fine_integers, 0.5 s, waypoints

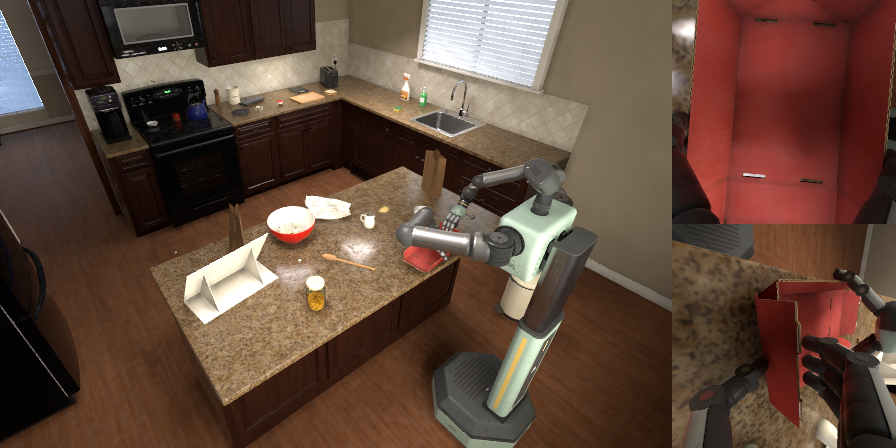R 515 -137 998, -6 64 -76, -8 76 65, 36, tips 0 -27 144, 23 28 147, 0 27 146, -23 28 147. L 501 40 948, 7 -33 -94, -99 -10 -4, 126, tips 0 101 125, 23 -97 132, 0 -101 129, -23 -105 127. Base. Camera -435 1450 2303, 63 -51 -59, -63 -78 0
51543,-13682,99792,1487,-29152,-10670,3629,0,-2653,14426,2303,2751,14698,0,2746,14646,-2303,2790,14687,50070,4026,94811,21503,-19592,4143,12610,0,10144,12528,2303,-9722,13196,0,-10123,12930,-2303,-10457,12659,0,0,0

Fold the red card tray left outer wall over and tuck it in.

52460,-21003,101920,1352,-28589,-11731,3843,0,-2913,14500,2303,2725,14640,0,2787,14682,-2303,2817,14692,49649,4063,94104,21449,-19292,3861,12610,0,9900,12788,2303,-9598,13338,0,-9957,13060,-2303,-10051,12983,-5,-14,-2
